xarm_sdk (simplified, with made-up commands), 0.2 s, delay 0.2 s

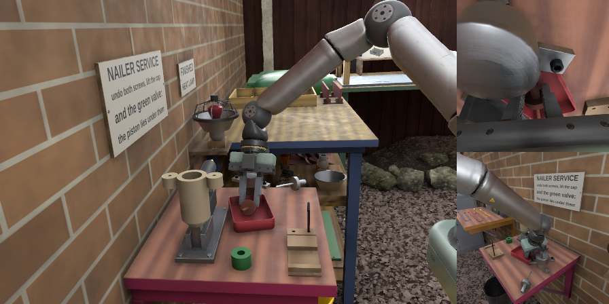R 515 -187 28, 9 47 -88, -98 18 0, 25. Camera 429 643 441, 15 -94 -32, -99 -13 -6
arm.set_servo_cartesian([514.9, -186.8, 28.1, -179.7, 28.3, -100.2])
arm.set_gripper_position(197)

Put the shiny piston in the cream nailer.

arm.set_servo_cartesian([510.7, -189.4, 49.0, -180.0, 28.3, -100.6])
